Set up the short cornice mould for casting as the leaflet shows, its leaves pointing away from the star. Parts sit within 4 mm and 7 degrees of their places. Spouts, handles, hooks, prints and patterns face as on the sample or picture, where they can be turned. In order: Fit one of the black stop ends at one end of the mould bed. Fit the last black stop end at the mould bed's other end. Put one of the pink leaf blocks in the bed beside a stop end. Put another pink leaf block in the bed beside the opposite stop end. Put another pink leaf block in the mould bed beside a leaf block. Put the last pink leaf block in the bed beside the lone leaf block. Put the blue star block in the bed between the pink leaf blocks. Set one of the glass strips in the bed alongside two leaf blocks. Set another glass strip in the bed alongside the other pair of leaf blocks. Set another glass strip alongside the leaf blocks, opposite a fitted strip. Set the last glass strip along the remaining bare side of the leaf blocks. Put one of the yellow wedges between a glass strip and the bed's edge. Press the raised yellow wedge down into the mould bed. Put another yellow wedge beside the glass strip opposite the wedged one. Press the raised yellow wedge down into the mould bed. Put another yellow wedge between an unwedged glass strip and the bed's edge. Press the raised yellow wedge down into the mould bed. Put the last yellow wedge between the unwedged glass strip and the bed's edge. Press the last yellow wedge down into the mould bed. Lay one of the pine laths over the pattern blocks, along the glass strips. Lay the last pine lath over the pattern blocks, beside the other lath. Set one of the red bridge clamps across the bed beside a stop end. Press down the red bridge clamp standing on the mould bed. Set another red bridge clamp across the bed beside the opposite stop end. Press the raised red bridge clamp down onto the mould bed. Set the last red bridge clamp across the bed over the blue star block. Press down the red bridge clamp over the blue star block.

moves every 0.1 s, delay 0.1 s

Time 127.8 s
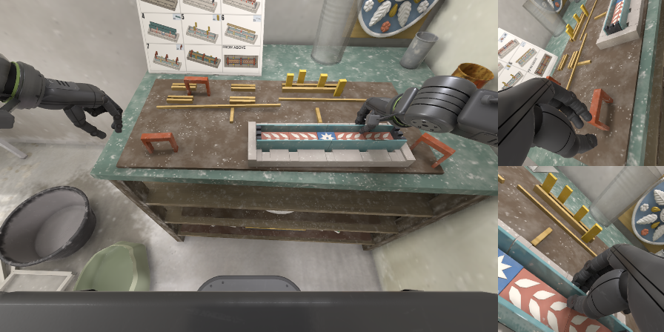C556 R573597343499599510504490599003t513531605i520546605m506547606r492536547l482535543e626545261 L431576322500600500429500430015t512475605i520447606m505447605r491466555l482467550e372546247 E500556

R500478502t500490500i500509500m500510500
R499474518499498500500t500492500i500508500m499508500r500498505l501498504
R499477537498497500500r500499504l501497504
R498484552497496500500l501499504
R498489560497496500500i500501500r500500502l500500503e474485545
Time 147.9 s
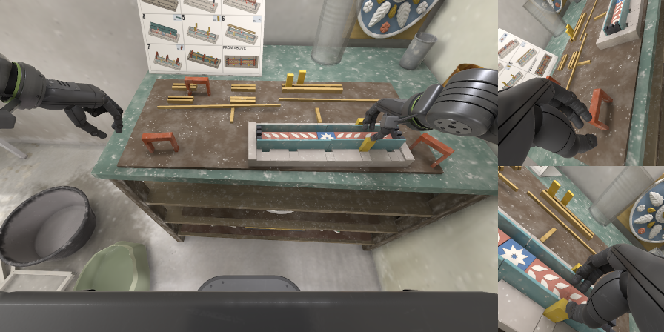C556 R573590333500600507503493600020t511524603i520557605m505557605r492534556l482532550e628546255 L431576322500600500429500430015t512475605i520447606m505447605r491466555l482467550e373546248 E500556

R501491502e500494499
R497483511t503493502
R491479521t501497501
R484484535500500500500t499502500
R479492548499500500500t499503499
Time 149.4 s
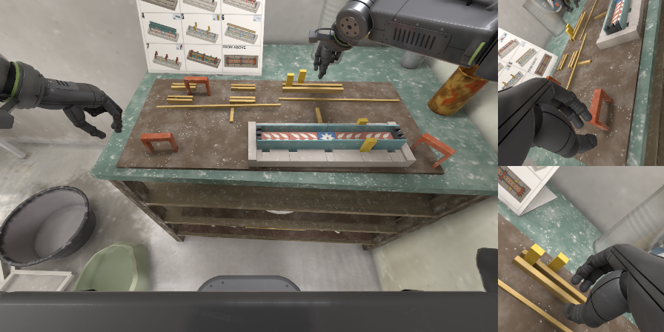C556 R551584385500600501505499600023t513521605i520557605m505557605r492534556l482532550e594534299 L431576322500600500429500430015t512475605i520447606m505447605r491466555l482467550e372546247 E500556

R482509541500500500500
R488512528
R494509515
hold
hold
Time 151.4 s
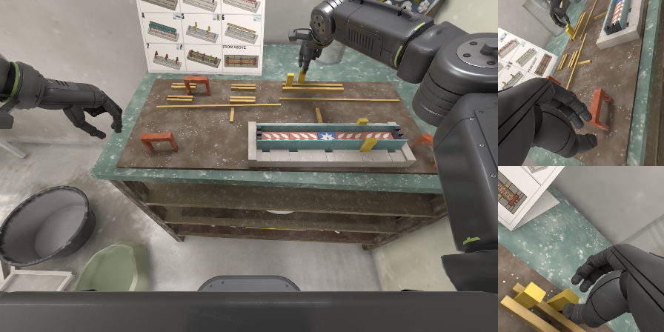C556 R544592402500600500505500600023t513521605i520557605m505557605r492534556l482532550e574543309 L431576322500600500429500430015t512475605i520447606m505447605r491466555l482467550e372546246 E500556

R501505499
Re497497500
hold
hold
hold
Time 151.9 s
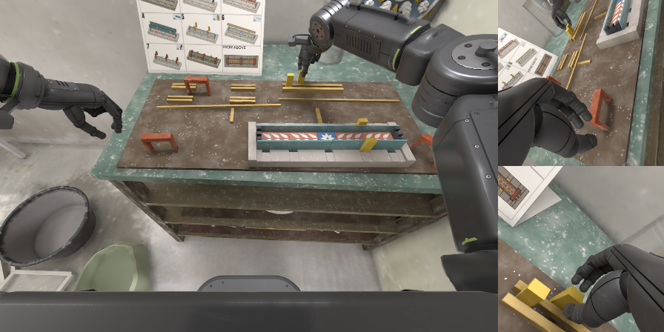C556 R544595402500600500505500600023t513521605i520557605m505557605r492534556l482532550e574543309 L431576321500600500429500430015t512475605i520447606m505447605r491466555l482467550e372546246 E500556

Rt500503500i500497500m500497500
Rt500505500i500495500m500495500
hold
Rt500505500i500495500m500495500
Rt499504500i500495500m500495500
Rt499504500i500495500m500495500
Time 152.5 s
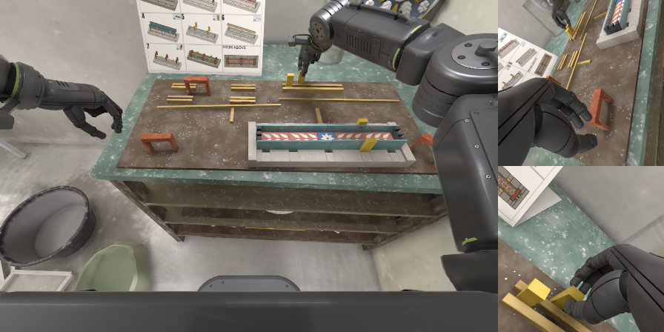C556 R544595402500600500505500600013t513526605i520552605m505552605r492534556l482532550e573543309 L431576321500600500429500430015t512475605i520447606m505447605r491466555l482467550e372546246 E500556

Rt499500500i500495500m500495500
Rt500505498i499498499m500498499
Rt501513496i499496498m500496497r500500498l500501499
Rt503521492i498494497m500494496l500500498
R501498499t503521492i498492497m500492496r500500497
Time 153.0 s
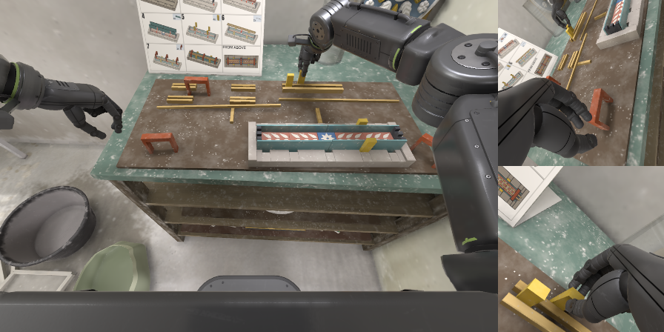C556 R544595402500600500505500600009t512528604i520549605m505548605r492534555l482533550e573543309 L431576322500600500429500430015t512475605i520447606m505447605r491466555l482467550e372546246 E500556

R501489498t502519493i498491497m499491496l501500498
R500480496t502518493m499490495r500500498l501500498
R497475486r500500498
R493475473499500500500r500500498l500500498
R489481456
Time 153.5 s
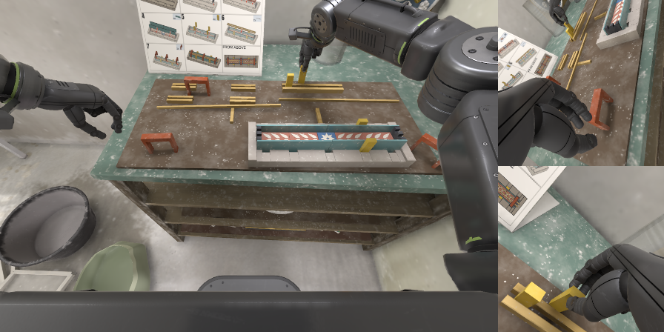C557 R544590401500600500505500600007t513530604i520549605m505549605r492534552l483533547e575540309 L431576321500600500429500430015t512475605i520447606m505447605r491466555l482467550e372546246 E500556

R486488445498499500500r500500498l500500498
R485493438498498500500e534481480
R484494436497498501500e528482481
R484495436497498501500m500491496r500501498l500501499
R483495436
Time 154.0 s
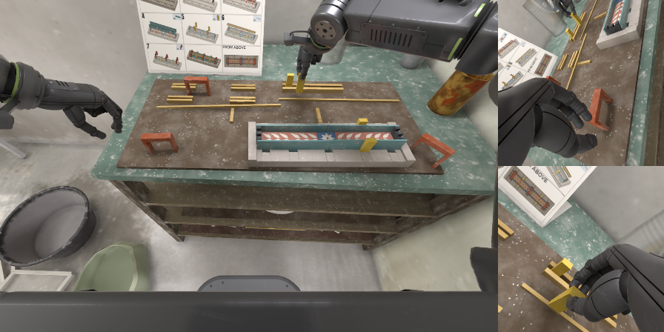C556 R538584379500600499503501600007t513530604i520549605m505549605r492534549l482533545e589531301 L431576322500600500429500430015t512475605i520447606m505447605r491466555l482467550e372546246 E500556

R483497437497498500500
R485499441e512489488
R488504452e506493493
R491508465498499500500
R495507480
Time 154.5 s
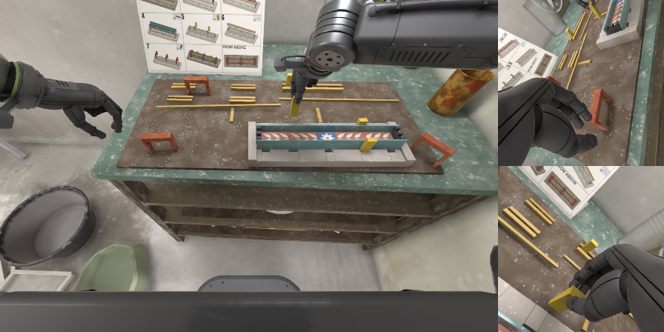C556 R530583353500600497501503600007t513530604i520549605m506549605r492535548l482534544e597526295 L431576322500600500429500430015t512475605i520447606m505447605r491466555l482467550e372546247 E500556

hold
hold
R501500499
hold
R501500499
R501502495502499501500
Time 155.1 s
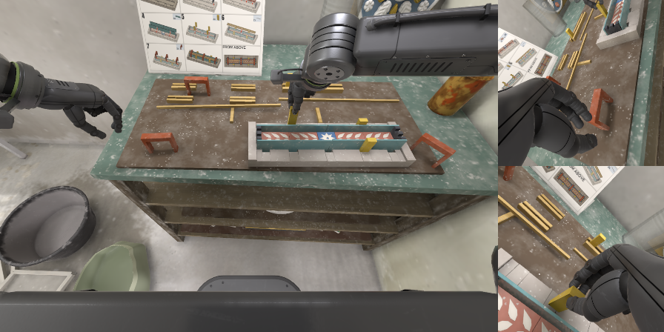C556 R529585348500600495501505600007t513530604i520549605m506549605r492535548l482534544e597526294 L431576322500600500429500430015t512475605i520447606m505447605r491466555l482467550e372546247 E500556

R500505490504498501500
R500506490504498501500
R501506492
R501504496
hold
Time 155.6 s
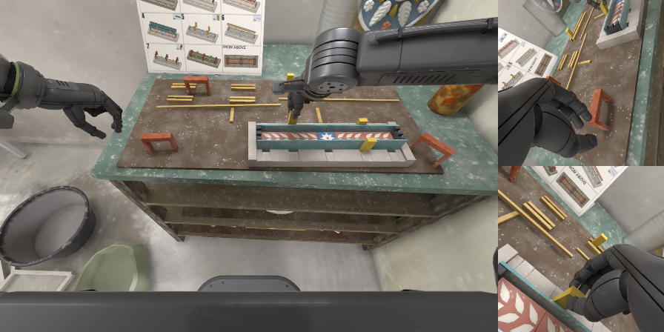C556 R529587346499600499499501600007t513530604i520549605m506549605r492535548l482534544e599528294 L431576322500600500429500430015t512475605i520447606m505447605r491466555l482467550e372546247 E500556

hold
hold
R500502499
R500504498
R500508498
R501509498
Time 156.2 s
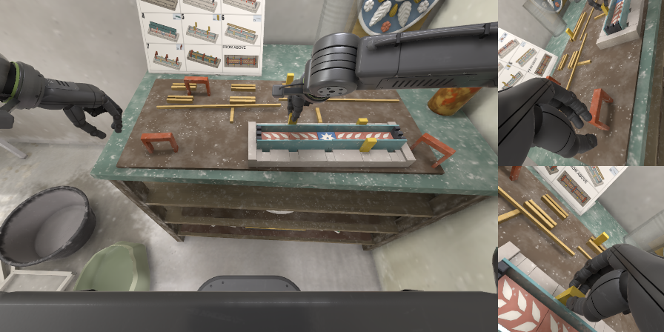C556 R529588345499600499499501600007t513530604i520549605m506549605r492535548l482534544e599528294 L431576322500600500429500430015t512475605i520447606m505447605r491466555l482467550e372546247 E500556

R501509499500499500500
hold
hold
hold
Rt501513496i499493498m499493497r500501499l500501499
R501504499t500504499i500498499m500497499l500501500
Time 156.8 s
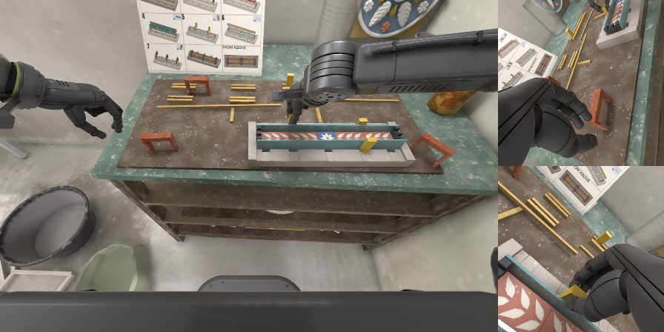C556 R529590345499600500498500600006t513530604i520549605m506548605r492535548l482534544e599529294 L431576322500600500429500430015t512475605i520447606m505447605r491466555l482467550e372546247 E500556

Rt500499500i500501500m500501500r500499500l500500501
Rt500499500i500502500r500499501l500499501
Rt500499500i500502500m500502500
R501498499t500498500i500503500m500503500
R501493499t500494500i500506500m500506500r500500501
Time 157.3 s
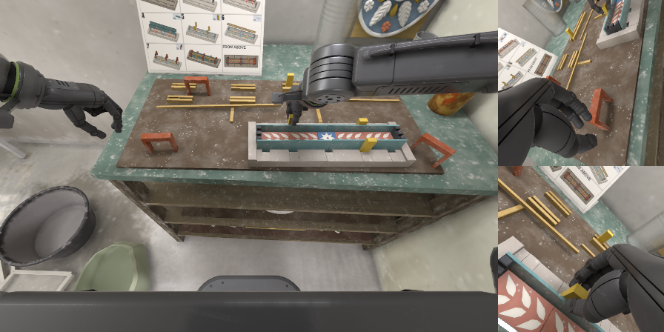C556 R529591345499600499498501600010t513528604i520551605m506550605r492534548l482534544e599530294 L431576322500600500429500430015t512475605i520447606m505447605r491466555l482467550e372546247 E500556

R501487499m500506500r500499502l501499503
R501484499i500504500r500500505
R501484500r500500504
R500489504r500500503
R500495509m499501500l500500501e495496502
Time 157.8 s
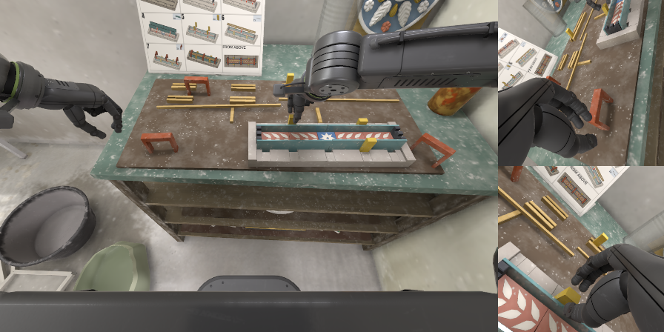C556 R529587345499600499498501600022t513522604i520557605m506557605r492534552l482532547e600528293 L431576322500600500429500430015t512475605i520447606m505447605r491466555l482467550e372546247 E500556

R501499512r500500502l500500501
R501501512l500500502
R501504508
R501508503
R501511500l500500501
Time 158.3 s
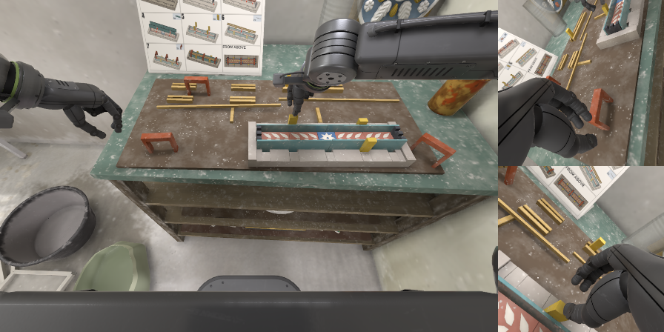C556 R529586350499600499498501600023t513522604i520557605m505557605r492534555l482532549e598527294 L431576322500600500429500430015t512475605i520447606m505447605r491466555l482467550e372546247 E500556

R501515499
R501518500
R502519500
R502517500t500499501
Rt500499501
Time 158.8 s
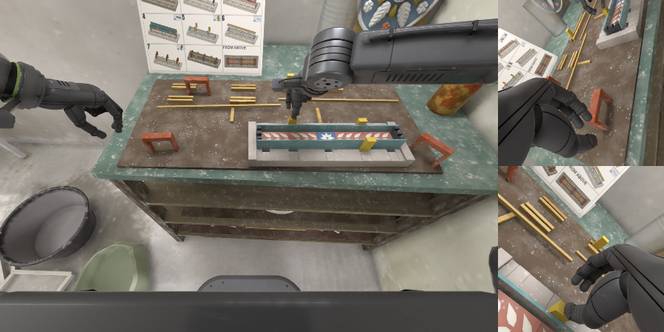C556 R529589351499600499498501600023t512522604i520557605m505557605r492534555l482532550e598529296 L431576322500600500429500430015t512475605i520447606m505447605r491466555l482467550e373546248 E500556

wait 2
Rt501498501
R502508500t501498502
R502500500
R502490502t501497502
R503483514e496491500
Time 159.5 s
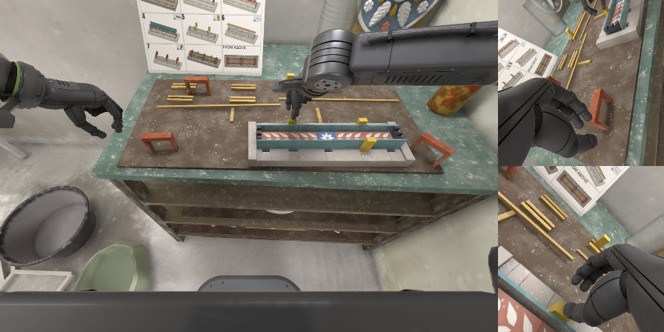C556 R529589350499600498498502600023t513522605i520557605m505557605r492534555l482532550e598529295 L431576322500600500429500430015t512475605i520447606m505447605r491466555l482467550e372546247 E500556

R504479528501501500500t500499500
R505485545501502500500t500501499
R506494558
R507500566501502500500e471510520
R507502568e466513522
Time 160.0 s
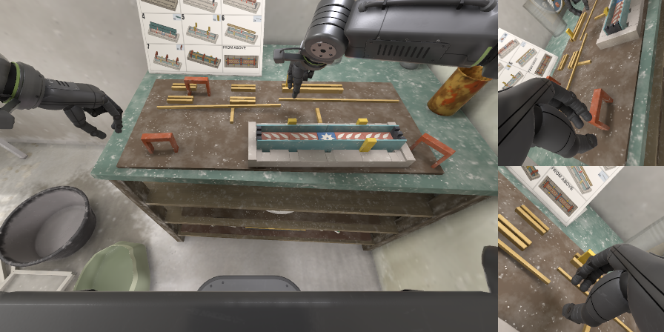C556 R531584367499600498499502600024t513521605i520557605m505558605r492534555l482532550e593529298 L431576322500600500429500430015t512475605i520447606m505447605r491466555l482467550e372546247 E500556

R507503566502502499500e462516522
R507505562e458518522
R506510550
R505512536502501500500
R503510519
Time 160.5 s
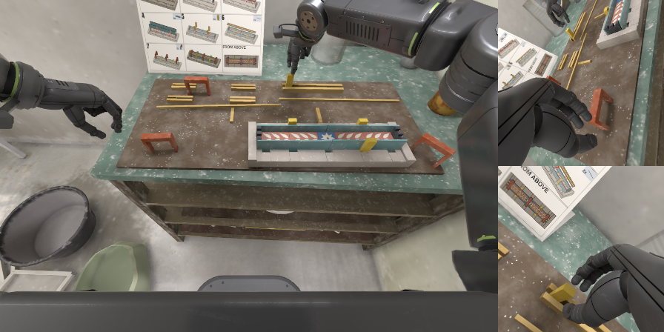C556 R533586392500600498501502600024t513521605i520557605m505558605r492534555l482532550e577535307 L431576322500600500429500430015t512475605i520447606m505447605r491466555l482467550e372546246 E500556

hold
hold
hold
hold
R502507500
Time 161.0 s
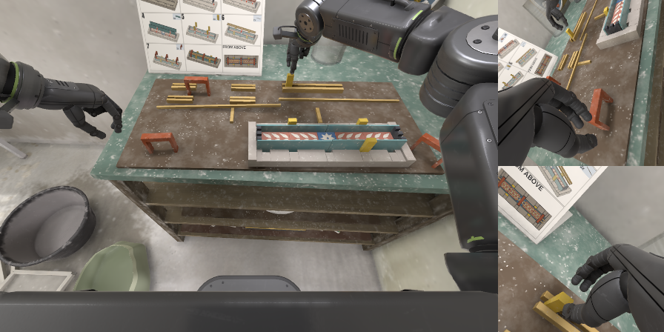C556 R534588397500600500502500600024t513521605i520557605m505558605r492534555l482532550e573538309 L431576322500600500429500430015t512475605i520447606m505447605r491466555l482467550e372546246 E500556

R502513500501501500500
R502517500
R501515499
R501510499500500500500
hold
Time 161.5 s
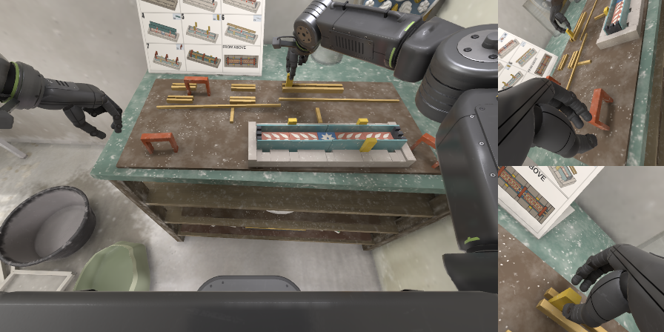C556 R534594398500600501503499600024t513521605i520557605m505558605r492534555l482532550e573541309 L431576322500600500429500430015t512475605i520447606m505447605r491466555l482467550e372546246 E500556

hold
hold
Rt499504500i500497500m500498500
Rt499506500i500495500m500495500
Ri500495500
Rt500506500i500494500m500495500
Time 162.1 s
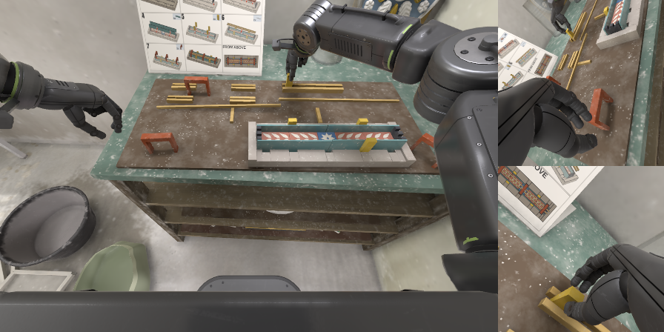C556 R534595398500600500503500600019t512524605i520555605m505556605r492534555l482532550e573541309 L431576322500600500429500430015t512475605i520447606m505447605r491466555l482467550e372546246 E500556

Rt500506500i500495500m500495500
Rt500506500i500494500m500495500
Rt500501499i500499499m500497500
Rt501509497i499496498m500498498
Rt502517494i498493497m500495497r500500498l500501498
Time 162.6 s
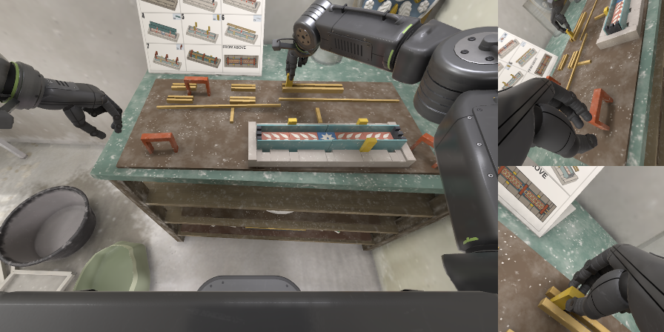C556 R534595398500600500503500600009t512528606i520549606m505550606r492534555l482532550e573541309 L431576322500600500429500430015t512475605i520447606m505447605r491466555l482467550e372546246 E500556

Rt503522492i498490497m500492496l501500498
R500498498r500500497l501500498
R500490498t502519492i498489496m499491496l501500498
R501479499r499500498
R501466499r499500498l500500498
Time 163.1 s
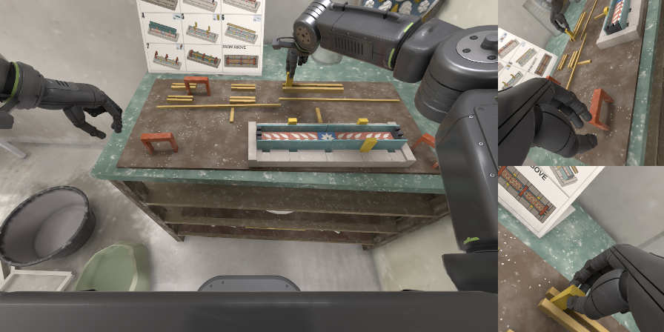C557 R534593397500600500503500600007t512531605i520549606m505550605r492534552l483533547e573541309 L431576321500600500429500430015t512475605i520447606m505447605r491466555l482467550e372546246 E500556

R501457496
R500456483r500500498l500500498e511474491
R499461467e523470486
R498473451501499500500r500501498l500501498e535472480
R497485441e538478478
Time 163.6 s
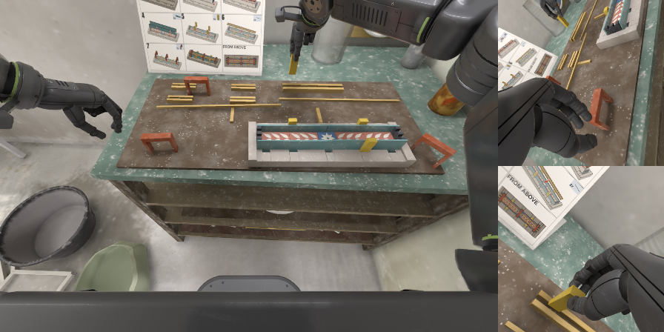C557 R534578393500600501503499600007t512530604i520549606m505550605r492534550l482533545e577532306 L431576321500600500429500430015t512475605i520447606m505447605r491466555l482467550e373546246 E500556

R497495436e537484477
R496499435500500500500e533487478
R497500435500500500500r500501499l500501499e529490479
R497500435500499500500e526491479
R496501435500499500500e522491480
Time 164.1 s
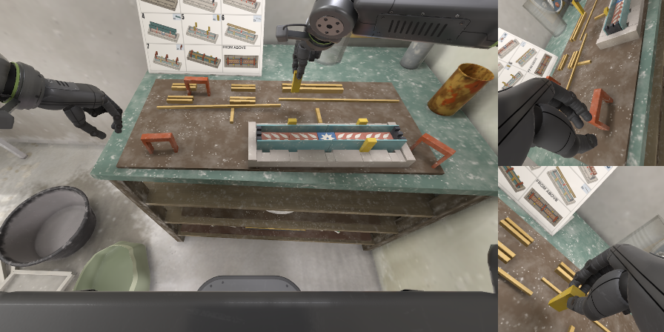C556 R532574364500600503502497600007t512530604i520549606m505550605r492535548l482534543e593524296 L431576322500600500429500430015t512475605i520447606m505447605r491466555l482467550e372546247 E500556

R496501435500499500500e517484479
R496502435500499500500e512480479
R497504437500499500500e507477479
R497513443500500500500e504485487
R498523453e501495496
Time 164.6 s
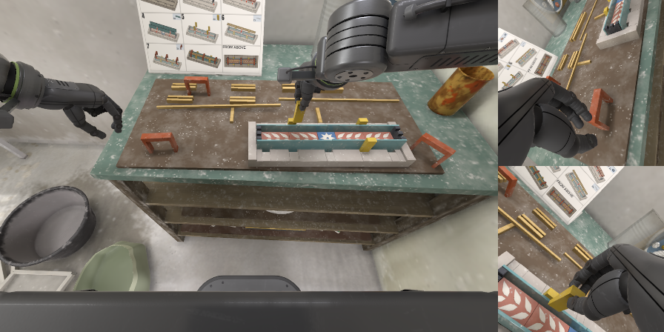C556 R530575337500600506501494600007t512530604i520549606m505550605r492535547l482535543e600516287 L431576322500600500429500430015t512475605i520447606m505447605r491466555l482467550e372546247 E500556

R499528468e499504504
R500528482e498508507
R500519491
R500509496
hold
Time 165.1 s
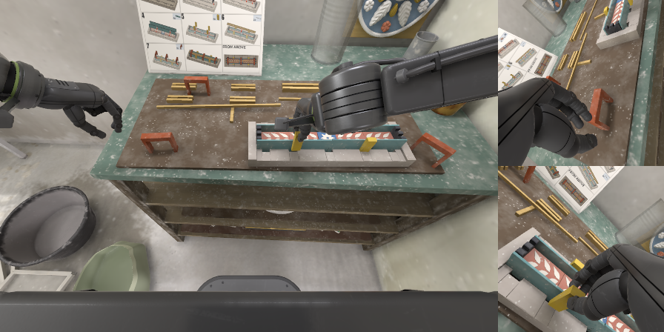C556 R529585326500600505501495600007t512530604i520549606m505550605r492535547l482535543e600517287 L431576322500600500429500430015t512475605i520447606m505447605r491466555l482467550e372546247 E500556

hold
hold
R500503502504502501500
R500507505507504501500e491499507
R500508505507504501500e490496506
R500506504e491494504
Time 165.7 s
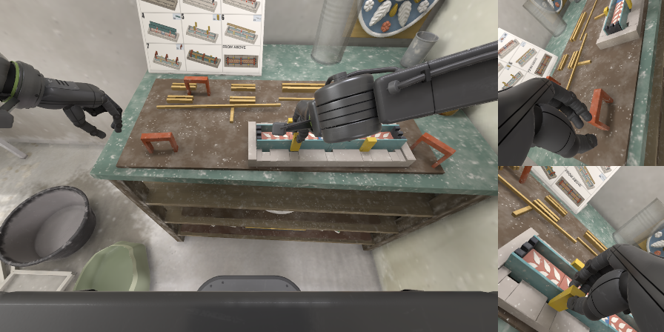C556 R529587327500600510504490599007t512530604i520549606m505550605r492535547l482535543e599517288 L431576322500600500429500430015t512475605i520447606m505447605r491466555l482467550e372546247 E500556

Re495497502
R501501500500500500500
hold
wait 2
R501502499
R501505499
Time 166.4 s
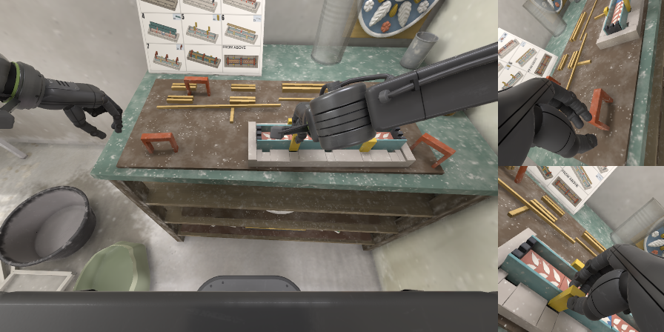C556 R529588328500599512505488599007t512530604i520549606m505550605r492535547l482535543e597516289 L431576322500600500429500430015t512475605i520447606m505447605r491466555l482467550e372546247 E500556

R501508499
R501510499
R501508499
hold
hold
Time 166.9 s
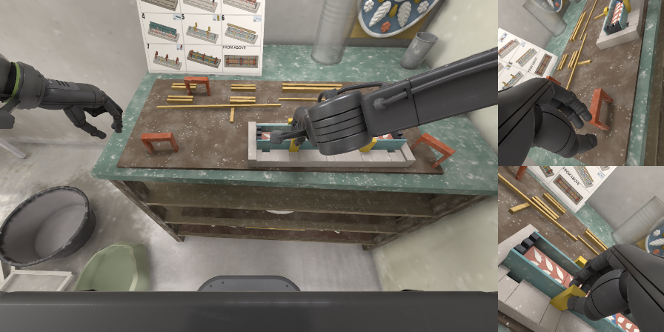C556 R529591328500599512505488599006t512531604i520549606m505550605r492535547l482535543e597518291 L431576322500600500429500430015t512475605i520447606m505447605r491466555l482467550e372546247 E500556

hold
Rt501509497i499494498m500495498
R501504499t500500501i500499500m500499500
Rt500499500i500501500m500501500
Rt500499500i500502500m500502500
Rt500498499i500502499m500502499
R500498499t500497500i500503500m500503500
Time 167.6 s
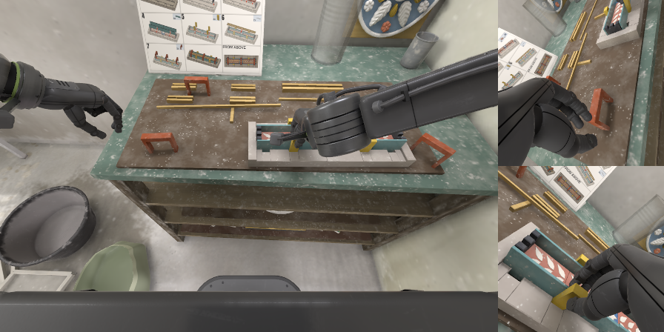C556 R529592328500599512505488599009t512529605i520550606m505551605r492535547l482535543e596518291 L431576322500600500429500430015t512475605i520447606m505447605r491466555l482467550e372546247 E500556

R500493499t501493500i500506500m500506500r500499502l500500502
R500486499r500499505l500499502e500490494
R501483499m500502500r500499505l501498505
R501484500l500499503
R501489504
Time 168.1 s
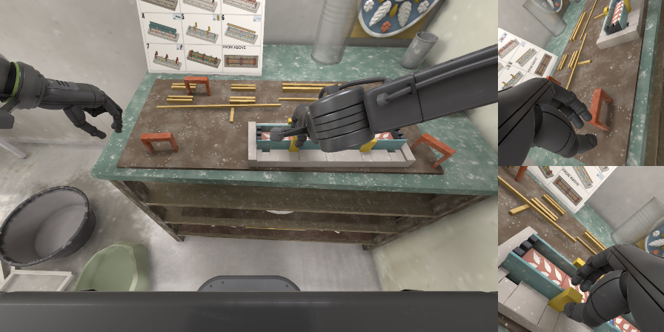C556 R529588328500599512505488599023t513522605i520557606m505557605r492534551l482534545e597516289 L431576322500600500429500430015t512475605i520447606m505447605r491466555l482467550e372546247 E500556

R501495509r500500502l500500501
R501499511
R501501511l501500501
R501505507r500500502l500500501
R501511503l500500501
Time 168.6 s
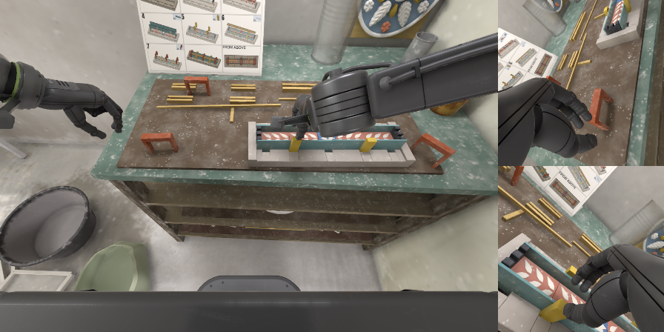C556 R529586332500599511505489599023t513522605i520557606m505557605r492534554l482533548e597515289 L431576322500600500429500430015t512475605i520447606m505447605r491466555l482467550e372546247 E500556

R501515500l500500501
R501517499m501501500l500500501
R501514499t499497501
R502510499t499495501
Rt499493502l501500501e497502503
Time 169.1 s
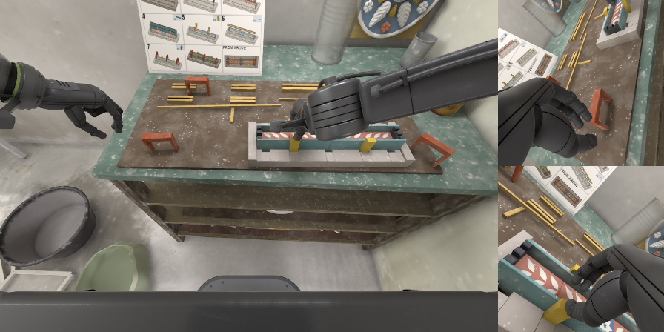C556 R529590333499599512505488599018t513526603i520557606m505557605r492534556l482533549e597518291 L431576322500600500429500430015t512475605i520447606m505447605r491466555l482467550e373546247 E500556

R502509501t499491502
Rt499490503
Rt499489503
R502507500t499493503i500497500m500498501 L499499500
R502499500t500496501m500499500 L490498500
